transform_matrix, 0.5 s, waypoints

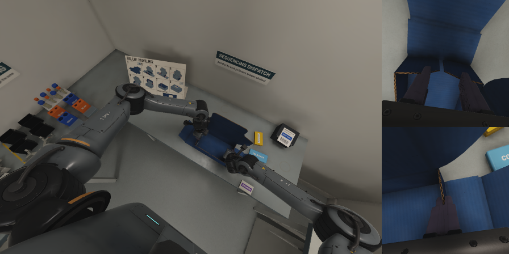R 489 -107 857, 54 0 -84, 0 -100 0, 2. L 478 121 881, 7 -4 -100, 100 1 7, 50. Base. Camera 210 30 1667, 33 20 -92, 53 -85 0
right matrix: 0.844 -0.004 0.537 0.489 -0.003 -1.000 -0.002 -0.107 0.537 0.000 -0.844 0.857; gripper: 0.002
left matrix: -0.005 0.998 0.070 0.478 0.999 0.008 -0.041 0.121 -0.042 0.070 -0.997 0.881; gripper: 0.050
base: 0.000 0.000 0.000

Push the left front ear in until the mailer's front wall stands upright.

right matrix: 0.843 -0.001 0.537 0.488 -0.002 -1.000 0.001 -0.107 0.537 -0.002 -0.843 0.856; gripper: 0.042
left matrix: -0.004 0.997 0.074 0.475 0.999 0.007 -0.037 0.122 -0.038 0.074 -0.997 0.875
